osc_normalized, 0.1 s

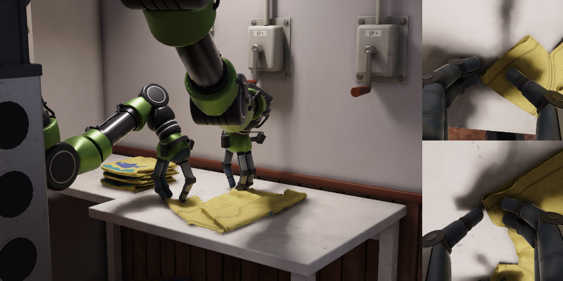R 694 115 24, 1 0 -100, -28 -96 0, 23, tips 0 -21 145, 12 19 147, -12 19 147. L 524 183 21, -1 0 -100, 7 -100 0, 33, tips 0 26 145, 12 -24 147, -12 -24 146. Base. Camera -561 -830 431, 76 62 -18, 63 -77 -1

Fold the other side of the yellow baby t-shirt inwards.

[0.003, -0.005, -0.008, 0.000, 0.000, 0.000, 0.65, 0.000, 0.000, 0.000, 0.000, 0.000, 0.000, 0.000, 0.000, 0.000, 0.000, 0.000, 0.000, 0.000, 0.000, 0.000, 0.48, 0.000, 0.000, 0.000, 0.000, 0.000, 0.000, 0.000, 0.000, 0.000, 0.000, 0.000, 0.000]
